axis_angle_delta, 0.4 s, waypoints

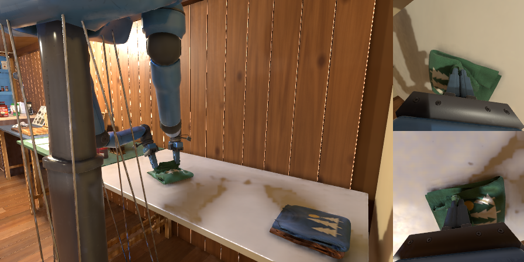R 554 20 66, -4 -7 -100, -49 -87 8, 4. L 433 93 66, -21 -47 -86, 42 75 -51, 6. Base. Camera -557 -627 482, 89 41 -17, 42 -91 0

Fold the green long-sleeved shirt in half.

right position: 0.5 0.9 -1.6; rotation: -0.82 0.57 -0.01 2.5; gripper: 0.2
left position: 0.5 1.0 -1.6; rotation: -0.93 0.38 -0.01 2.0; gripper: 0.7
base: 0.0 0.0 0.0
